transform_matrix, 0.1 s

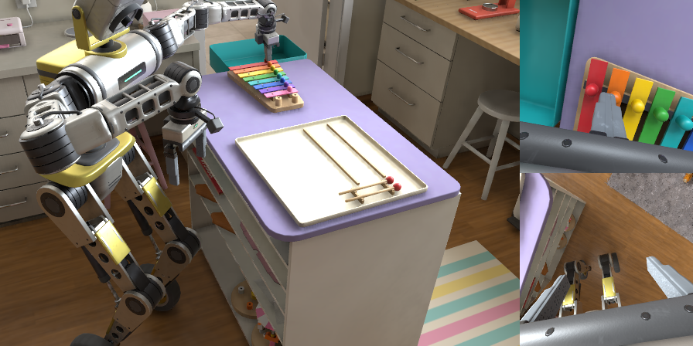R 364 -175 1018, 0 0 -100, 0 -100 0, 110. L 154 803 854, -1 20 -98, 73 -67 -14, 0. Base. Camera 902 -1055 1719, -31 76 -58, 92 40 2
right matrix: 1.000 0.000 -0.001 0.364 0.000 -1.000 0.000 -0.175 -0.001 0.000 -1.000 1.018; gripper: 0.110
left matrix: 0.684 0.729 -0.012 0.154 0.716 -0.669 0.199 0.803 0.137 -0.145 -0.980 0.854; gripper: 0.000
base: 0.000 0.000 0.000

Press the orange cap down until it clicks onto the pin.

right matrix: 1.000 0.000 0.000 0.363 0.000 -1.000 0.000 -0.176 0.000 0.000 -1.000 1.018
left matrix: 0.690 0.724 -0.008 0.139 0.701 -0.666 0.253 0.817 0.178 -0.180 -0.967 0.853
